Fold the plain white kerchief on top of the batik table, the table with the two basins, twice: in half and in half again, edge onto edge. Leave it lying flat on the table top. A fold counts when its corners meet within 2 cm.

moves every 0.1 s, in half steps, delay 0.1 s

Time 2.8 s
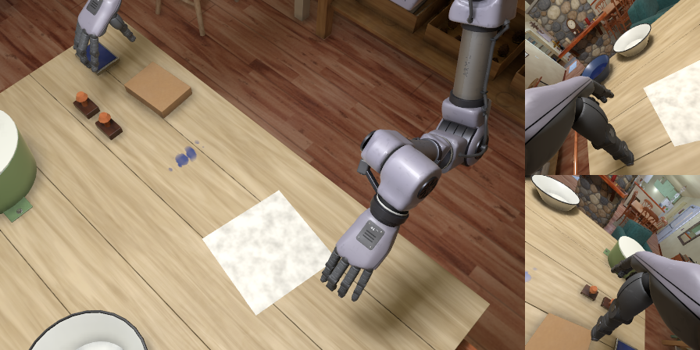C559 R409722468500600500431500428096t515488623i526605624m505606625r484606622l460602603e465717543 L537731342500600500570500572096t515512623i526395624m505394625r484394622l460398603e600729407

hold
B497503500
B491512500
B482524500
B473535500
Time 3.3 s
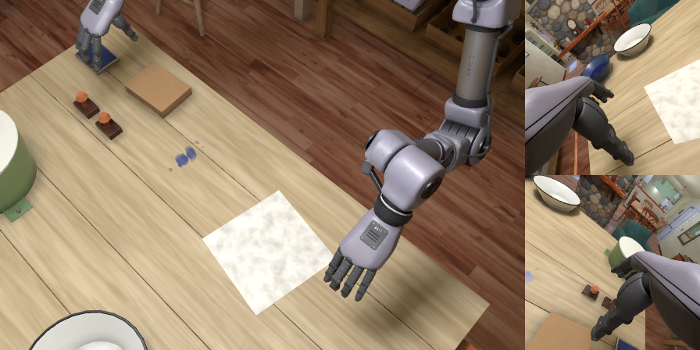C559 R414721468500600500431500428096t515488623i526605624m505606625r484606622l460602603e470717542 L542731342500600500570500572096t515512623i526395624m505394625r484394622l460398603e605729407

B466543500
B462549500
B461551500
B463548500
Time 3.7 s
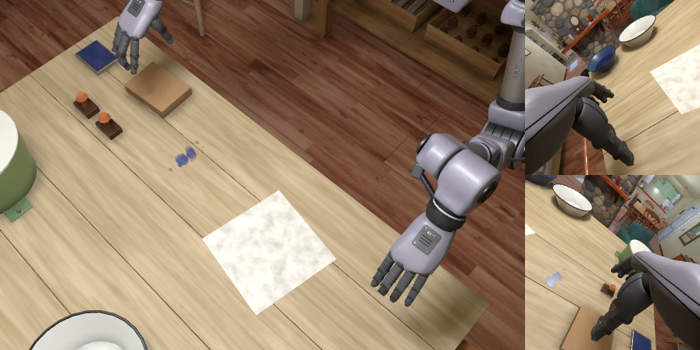C559 R438722465500600500431500428096t515488623i526605624m505606625r484606622l460602603e494717540 L567731339500600500570500572096t515512623i526395624m505394625r484394622l460398603e629729404

B466544500
B472535501
B480525501
B490513500
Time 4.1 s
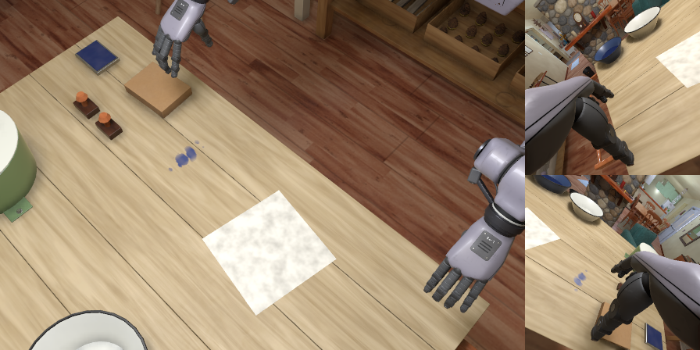C559 R458722463500600500431500428096t515488623i526605624m505606625r484606622l460602603e514717537 L587731337500600500569500572096t515512623i526395624m505394625r484394622l460398603e649729402

hold
hold
hold
hold
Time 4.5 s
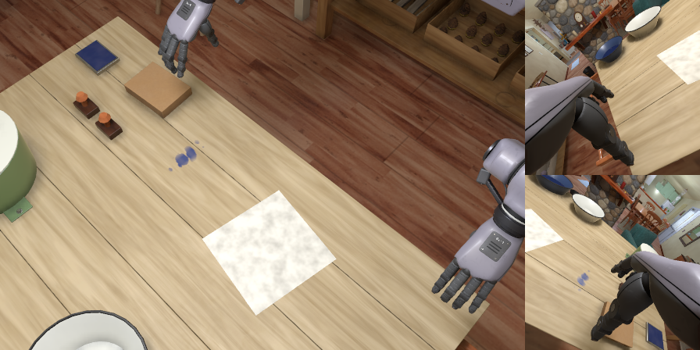C559 R458721463500600500431500428096t515488623i526605624m505606625r484606622l460602603e515717537 L587731337500600500570500572096t515512623i526395624m505394625r484394622l460398603e650729402

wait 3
Lr500502500
Lr502525500l502510504
Lr505555484l508539504
Lr504559458l512561482
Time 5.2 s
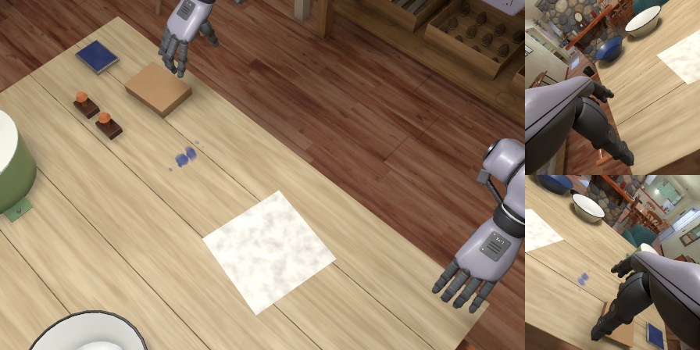C559 R458722463500600500431500428096t515488623i526605624m505606625r484606622l460602603e515717537 L587731337500600500570500572096t515512623i526395624m505394625r485409622l462404606e650729402

Lr502539446l510551455
Lr500512464l504524457
Lr500502484
Lr500500495l500501494
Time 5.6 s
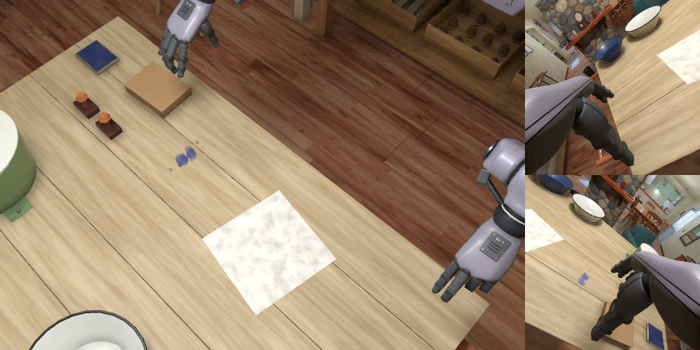C559 R458722463500600500431500428096t515488623i526605624m505606625r484606622l460602603e515717537 L587731337500600500570500572096t515512623i526395624m505394625r489460570l473463565e650729402

Ll500500495
Rr500498500 Ll500500496
Rr502475500l502490504
Rr505445484l508461504
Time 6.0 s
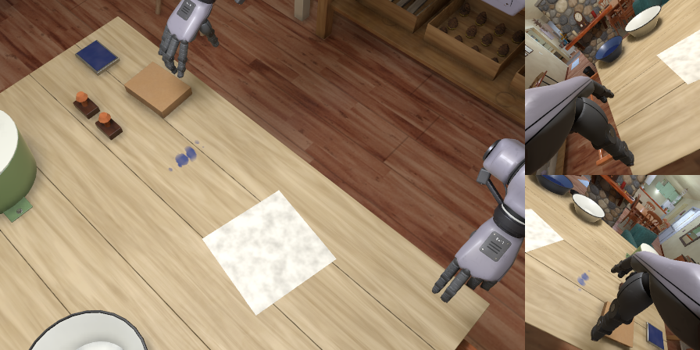C559 R458722463500600500431500428096t515488623i526605624m505606625r484604622l460602603e515717537 L587731337500600500570500572096t515512623i526395624m505394625r489460566l473462560e650729402

Rr504441458l512439482
Rr502461446l510449455
Rr500489463l504476457
Rr500498484
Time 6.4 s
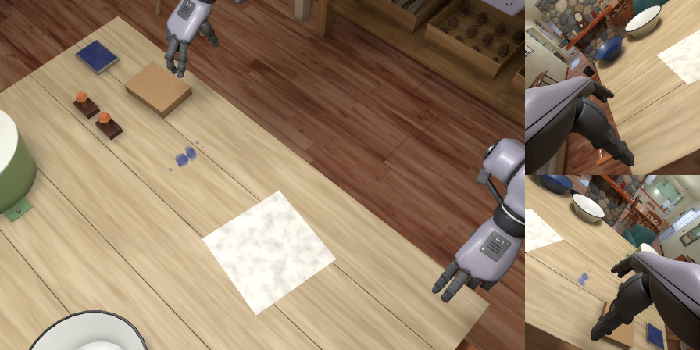C559 R458722463500600500431500428096t515488623i526605624m505606625r489540575l473537576e515717537 L587731337500600500570500572096t515512623i526395624m505394625r489460566l473462559e650729402

Rr500500495l500499494
R504502495498498501500t500502501i500498501m500498500l500500495 L496502501498502501500t500498501i500502501m500502500
R515510477494490502500t500505501i499495501m500494500l500500496 L477506509497510507500t500495501i499505501m500506500
R529520454487480502500t500508501i499492501m500491500 L457514519497520512500t500492501i499508501m500509500
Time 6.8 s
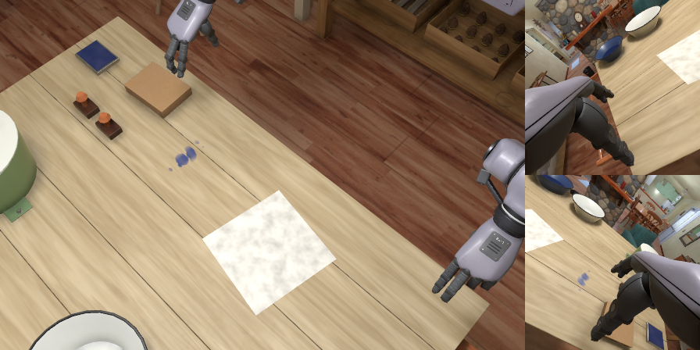C559 R459722462499600499431499427096t515489623i526604625m505605625r489540566l473537561e516718536 L586731337499600499570501571096t515511623i526396625m505395625r489460566l473462559e649730403

R538530433481472504500t500510501i499490500m500490500 L439520525496528518500t500490501i499510500m500510500
R547536421476466505500t500511500i499490500m500490500 L427524529495534524500t500489500i499510500m500510500
R549538418475464506500t500511500i499490500m500489500 L422524529493536525500t500489500i499510500m500511500
R549538415475464506500t500511500i499490500m500489500 L419526532494538526500t500489500i499510500m500511500
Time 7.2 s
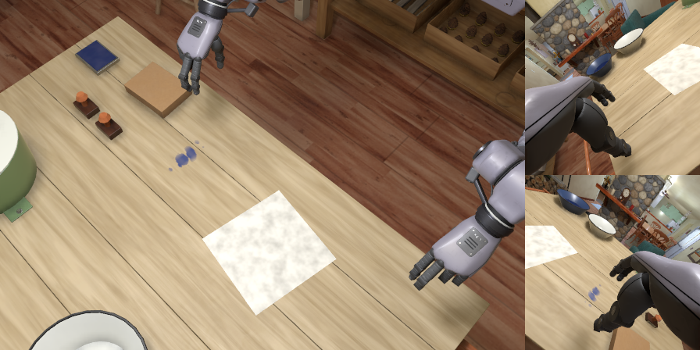C559 R467728447498599485448486416076t515501624i525592626m505593625r489540566l473538559e526727527 L573735342486599498583513555076t515499624i525408626m505407625r489460566l473462559e644732409

R548538416475464506500t500511500i499489500m500489500 L421526530493536525500t500489500i499511500m500511500
R548538416475464506500t500505500i500496500m500495500 L422526529493536525500t500495500i500504500m500505500
R549538418475464506500t500504500i500496500m500495500 L421526530494536526500t500496500i500504500m500505500
R548536416475464506500t500503500i500497500m500496500 L421526528494536526500t500497500i500503500m500503500
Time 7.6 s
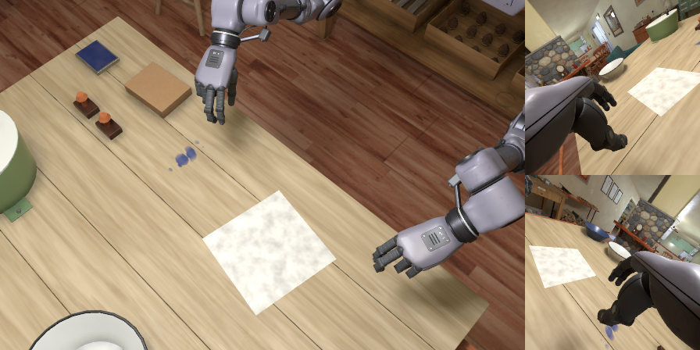C559 R477736430499595468472469409055t515512624i524581626m505582625r489540566l473538559e537732516 L556741348469595499590530531055t515488624i524419626m505418625r489460566l473462559e638733413

R549538415475464506500t500503500i500497500m500498500 L420526529493538525500t500497500i500502500
R546538417475464506500t501517498i499491499m500492498r500500498l500500498 L420526529493538525500t501483498i499509499m500508498r500500498l500500498
R546540414475464506500t500501500i500499500m500499500r500499500l500500501 L418526530494538526500t500499500i500501500m500501500r500500499l500500501
R544538418476466505500r500500501l500500501 L423526526494534526500r500500501l500500501
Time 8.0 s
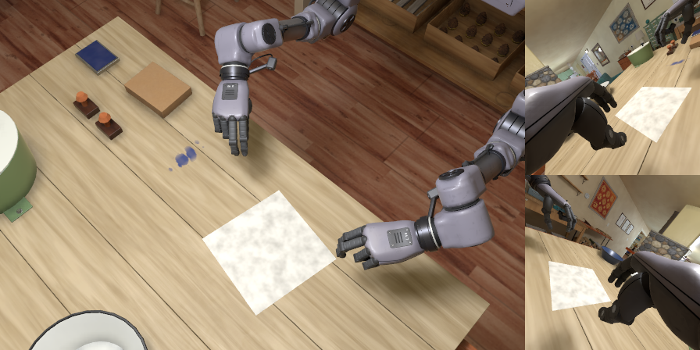C559 R487743411506588453497453412039t516521624i523575625m505576624r489540565l473538558e542733505 L539746354453588505588546505039t516479624i523425625m505425624r489460565l473462558e630732412

R543540419478468504500r500500501l500500501 L424530525495532524500r500500501l500500501
R538544426481470504500 L426536524494528519500
R532554432485478503500m500501500 L431546521496524515500
R525558440490486503500 L441552518497516510500
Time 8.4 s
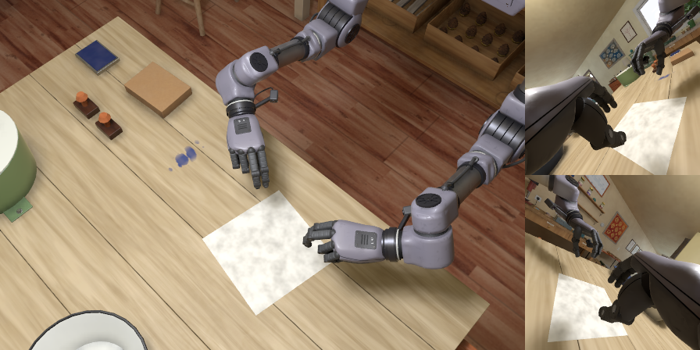C559 R496752395514580442517441421047t515515624i523578626m505578625r489540566l473538560e542731494 L523752360443581513579559485048t515485624i523422626m505422625r489460566l473462560e620728408

R517556455496492501500 L457552512499508506500
R509546469 L470544510
R504526485 L484526505
hold
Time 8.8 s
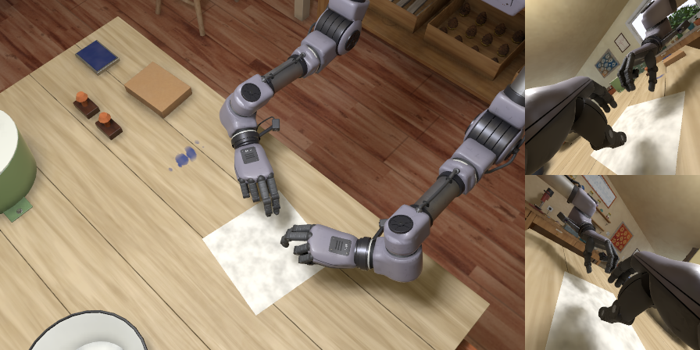C559 R500762386517579441522438424048t515515624i523578626m505578625r489540566l473538560e541729487 L514762362440579516576562480048t515485624i523422626m505422625r489460566l473462560e614725406

hold
hold
hold
R498500501
R497500502
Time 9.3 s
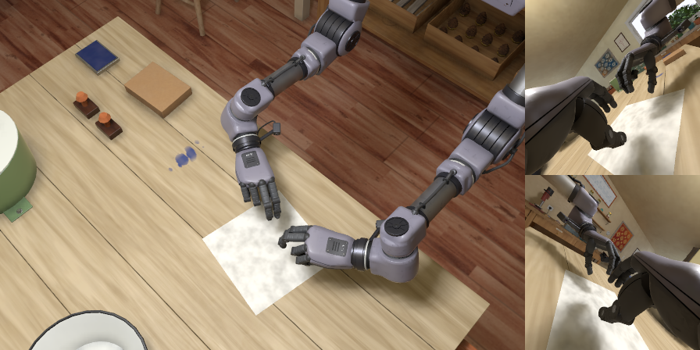C559 R500762386517579441522438424048t515515624i523578626m505578625r489540566l473538560e541729487 L514762362440579516576562480048t515485624i523422626m505422625r489460566l473462560e614725406

hold
hold
hold
R500516497 L499516498
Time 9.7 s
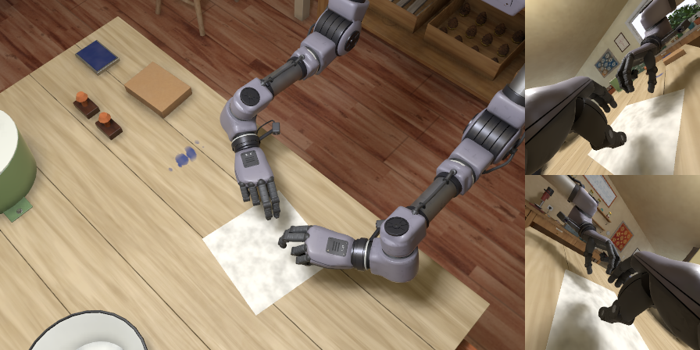C559 R499762386517579441522439424048t515515624i523578626m505578625r489540566l473538560e541729487 L514762362440579516576562481048t515485624i523422626m505422625r489460566l473462560e614725406

R499532496 L498532497500498500500
R499538496 L498538497
R499530498 L499530498
R499524498 L500524500
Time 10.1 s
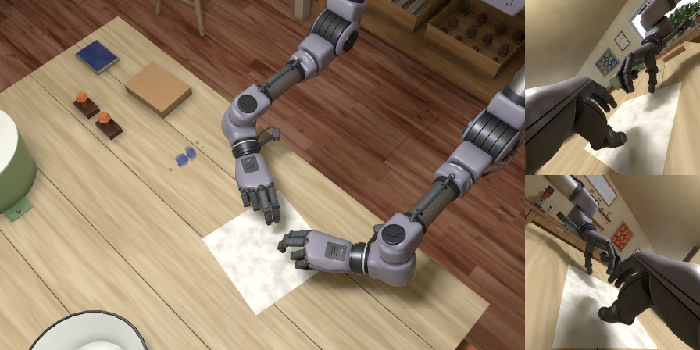C559 R499769385517579441522438424048t515515624i523578626m505578625r489540566l473538560e539728486 L514769362440579515576562481048t515485624i523422626m505422625r489460566l473462560e612723404

R500518500 L502518499
R500510500 L500510500
hold
R501504502t499498500 Lt499502500
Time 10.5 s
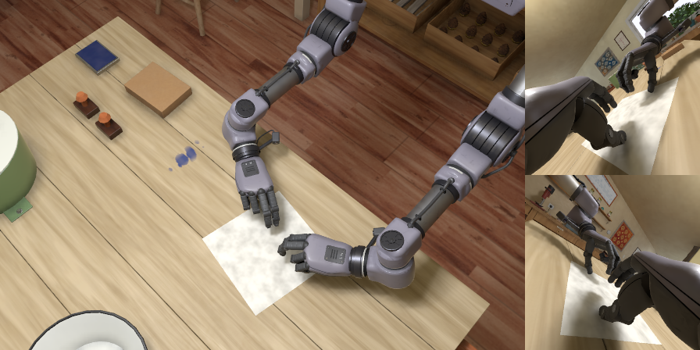C559 R499771385517579441522439424045t515518624i523578626m505578625r489540566l473538560e539727486 L514771362440579515577562481046t516483624i523422626m505422625r489460566l473462560e612723403

Rt499497500 L501504502
L502504503
R510502510t499496501 L512502513t499503500
R520502520t499495501 L522500524t499504501
R528502529 L532502534t499504501
R528502529t500495500 L533502535
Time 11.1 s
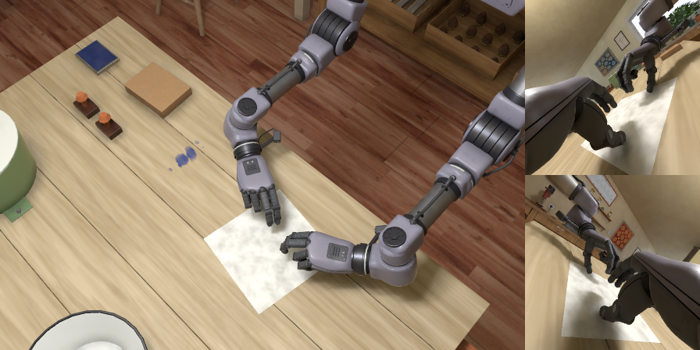C559 R501771388517579441522439424045t514518625i523578626m505578625r489540566l473538560e542730489 L517771364440579515577562481046t515483624i523422626m505422625r489460566l473462560e616727408

R528502529t500494500 L534502537t500505500
R528504529t501494500 L534502537
R530504530 L534504537
R530504530 L534504537
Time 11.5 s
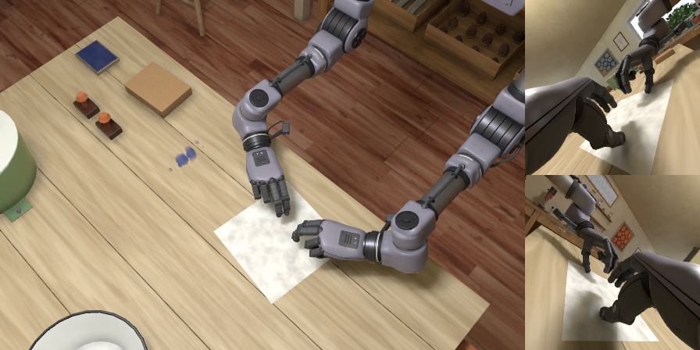C559 R506771393516579441522438424047t514516624i523578626m505578625r489540566l473538560e548733495 L523771371440579515576562481047t514484624i523422626m505422625r489460566l473462560e624731416

R530504530 L536504536t501505500
R530504530t501494500 L536504536
R530504530 L534504537t502505500
R530504530 L534502537
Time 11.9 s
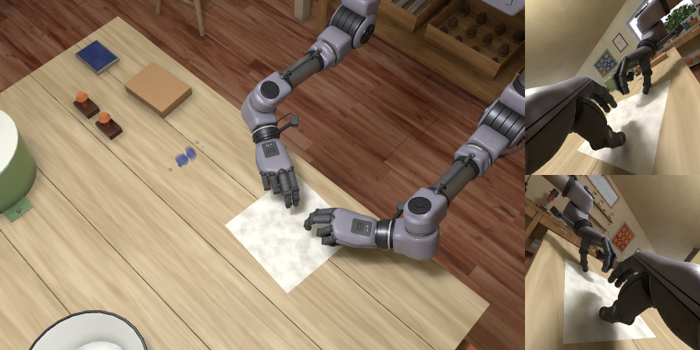C559 R512771399516579441522439424047t515516624i523578626m505578625r489540566l473538560e554735501 L530771378440579515576562481047t514484624i523422626m505422625r489460566l473462560e630735424

R530504530 L534502537
R530504530 L533504535
R530504530t501494501 L534504537
R530504530 L534504537
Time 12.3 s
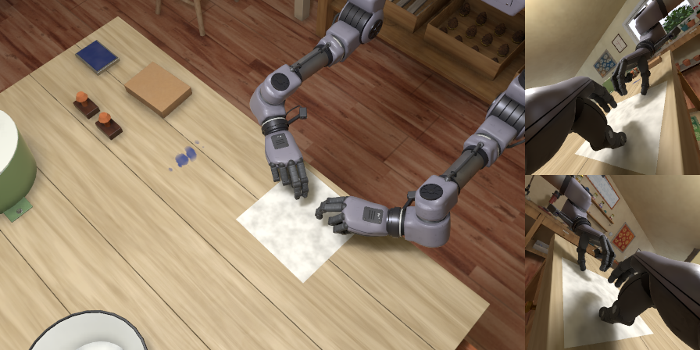C559 R517771405516579441522439424048t515515624i523578626m505578625r489540566l473538560e560736507 L536771385440579515576562481048t515485624i523422626m505422625r489460566l473462560e637736431

R523504525 L528504532t501504501
R519504519 L521502522
R510504510 L511502512
Rt501494500
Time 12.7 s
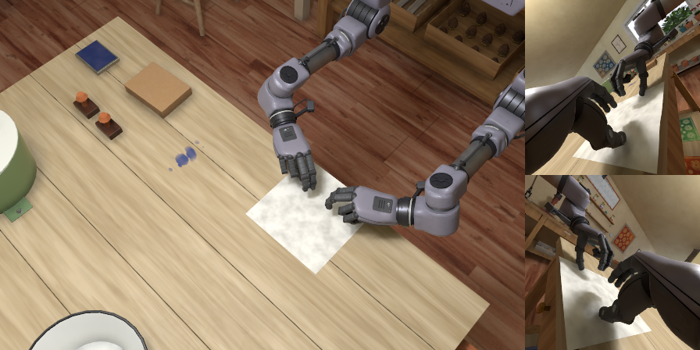C559 R521770409516579441522438424047t515516625i523578626m505578625r489540566l473538560e563737510 L541770390440579515576562481048t516485625i523422626m505422625r489460566l473462560e641737436

Lt500505500
R502506503
hold
R506504505t501494500 L504504502
R511504505
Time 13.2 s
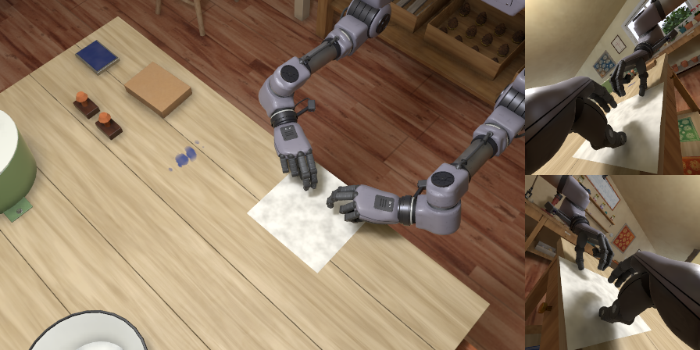C559 R521771409516579441522438424047t515516624i523578626m505578625r489540566l473538560e563737510 L541771390440579515576562481048t515485624i523422626m505422625r489460566l473462560e641737436

R510502503 L507500503
R504500502t501494500 L504498502t500505500
R501496502 L503494500
R501492502 L500492500
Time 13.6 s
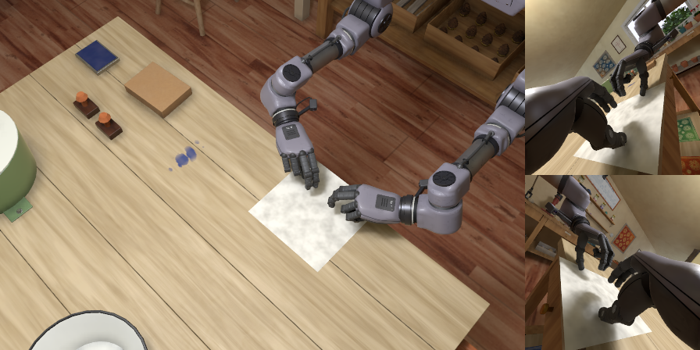C559 R522770409517579441522439424049t516514624i523578626m505578625r489540566l473538560e564737510 L542770391440579515576562481049t515486624i523422626m505422625r489460566l473462560e642737436

R503486500 L500486500t499500500
R502482503499500498500t500501500 L504482502501498502500t500497500
R508486521490508490500t499504500 L519486509510490510500t500496500
R516494543480518480500t499505500 L540494518520482520500
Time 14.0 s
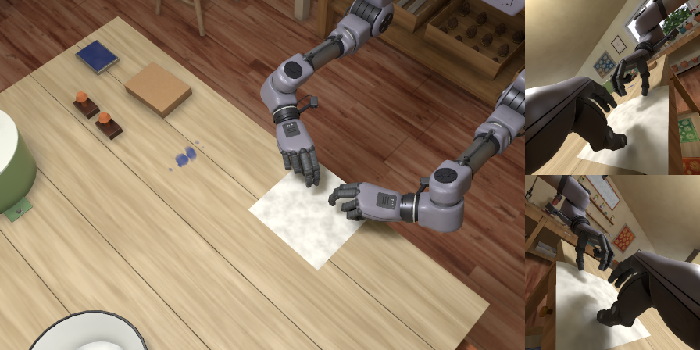C559 R522767410517578440521438425052t516511624i523578626m505578625r489540566l473538560e565737513 L543767391439578515576563482050t515487624i523422626m505422625r489460566l473462560e644737437

R526500560473526473500 L557500528526476528500
R527498564469528471500 L564498530528472532500
R527498567468530469500 L564498530531470532500
R527506564469530468500 L561506530531470532500
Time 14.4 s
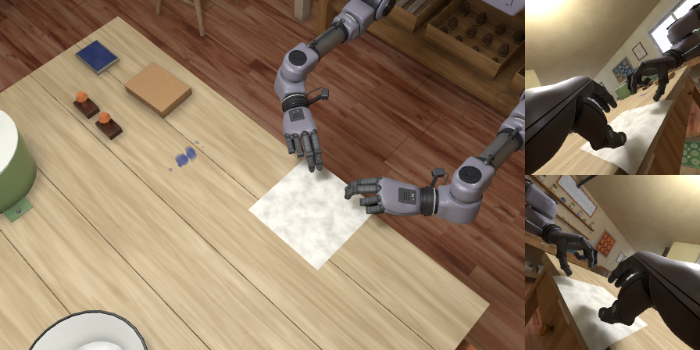C559 R527766421518562424496423436048t515515624i523578626m505578625r489540566l473538560e570735533 L553766396423562516564577507048t515485624i523422626m505422625r489460566l473462560e664735443

R520538548478522476500 L545536521522478524500
R508564524488512487500 L523564508512486513500
R489562498494506495500 L499562491
R480540482 L483542480502498503500
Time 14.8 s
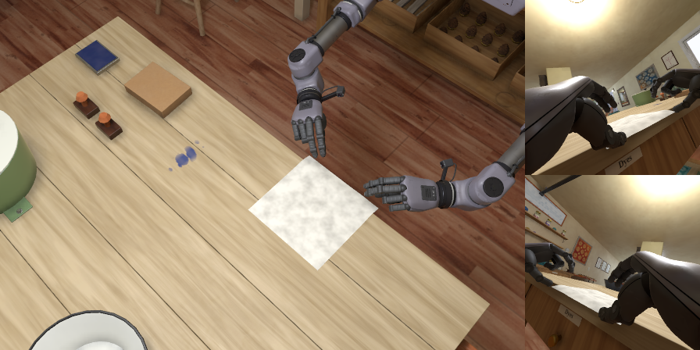C559 R530774429515549414476417449048t515515624i523578626m505578625r489540566l473538560e569734538 L561774399413549512550583526048t515485624i523422626m505422625r489460566l473462560e668734442

R483520483 L484520482
R493508493
L501502502
hold
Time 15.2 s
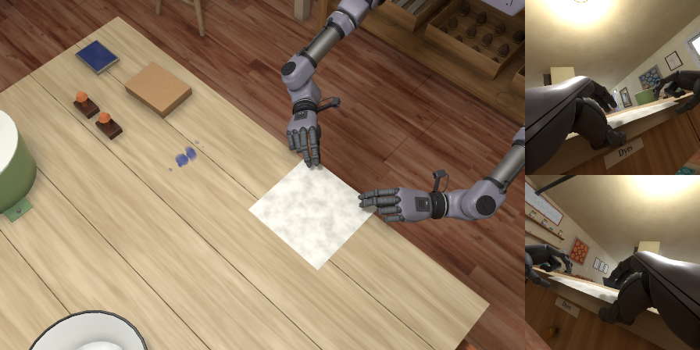C559 R528778426515548414476417449048t515515624i523578626m505578625r489540566l473538560e567735534 L558777397413548512549583527048t515485624i523422626m505422625r489460566l473462560e665735440

hold
hold
R491500494t500503500i500496500m500496500 L490502493t500497500i500504500m500504500
R482500489t500505500i499495500m500495500 L481502487t500495500i499506500m500505500
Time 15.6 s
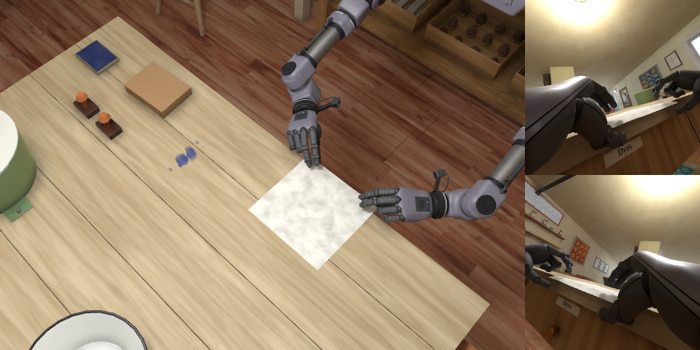C559 R528778426515548414476417449048t515515624i523578626m505578625r489540566l473538560e566735534 L558777397413548512549583527048t515485624i523422626m505422625r489460566l473462560e664735439

R482500489i499494500m500495500 L481500487m500505500
R492500496t500504500i499494500m500495500 Lt500496500i499506500m500505500
Rt500504500i499494500m500495500 L503502500t500496500i499506500m500505500
R500500503t500504500i499494500m500495500 L504500502t500496500i499506500m500505500
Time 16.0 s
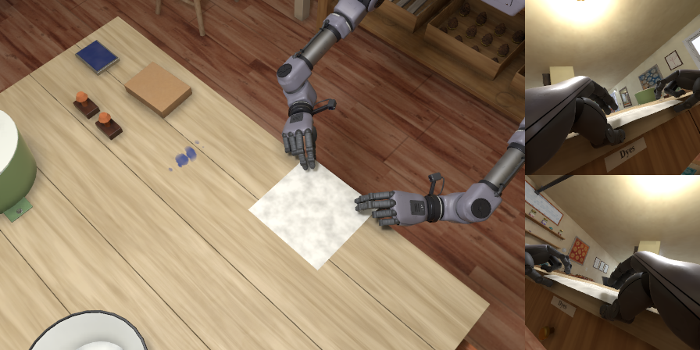C559 R525778425515548414476417449036t515520624i523570626m505572625r489540566l473538560e564735533 L555778395413548512549583526036t515480624i523429626m505429625r489460566l473462560e662735438

R501498504t500504500i499494500m500495500 L503498500t500496500i499506500m500505500
R504496505t500504500i499494500m500495500 L504496502t500495500i499506500m500505500
R502494503t500504500i499494500m500495500 L504494502t500495500i499506500m500505500
R501492502t500505500i499493500m500495500 L504492502t500495500i499507500m500505500
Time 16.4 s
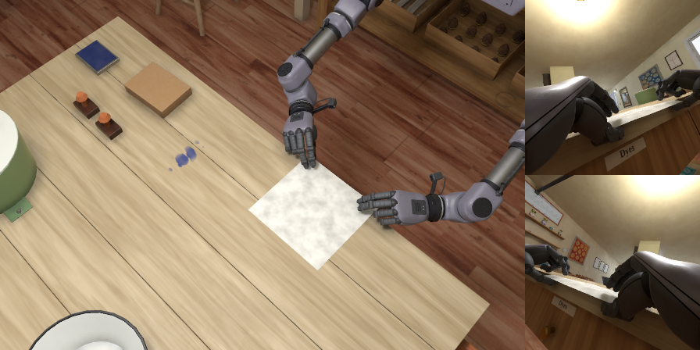C559 R525777425515548414476417449024t515525624i522563626m505565625r489540566l473538560e565735534 L556777395413548512549583526024t515475625i522437626m505435625r489460566l473462560e663735439

R501492504t500505500i499493500m500495500 L504492502t500495500i499507500m500505500
R504494505t500505500i499493499m500495500 L504494502t500495500i499507500m500505500
R502496503t500505500i499493499m500495500 L504496502t500495500i499507499m500505500
R501496502t500505500m500495500 Lt500495500m500505500
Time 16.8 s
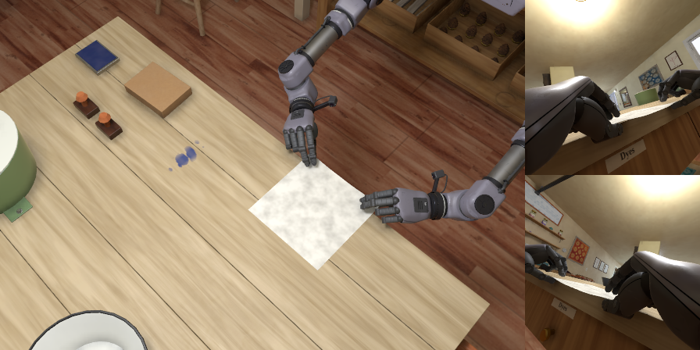C559 R526776426515549414476417449011t515530624i521554625m505559625r489540566l473538560e566735535 L557776396413548512549583527011t515469625i521445626m505441625r489460566l473462560e664735439

R500498503t500505500m500495500 L503498500t500495500i500505499m500505500
R501500504t500505500m500495500 L504500502t500495500i500505499m500505500
R502500503t500505500m500495500 Lt500495500m500506500
R502500503t500505500m500496500 L502500503t500494500m500506500
